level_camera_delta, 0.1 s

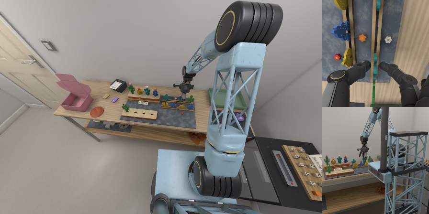R 201 742 654, 0 100 0, 13 0 99, 20, tips 0 -23 176, 30 124 157, 0 20 178, -30 124 157. Camera 1650, 0 81 59, 100 0 0

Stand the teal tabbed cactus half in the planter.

R499512500500500500491t500503500i500500500m500495500r500500500
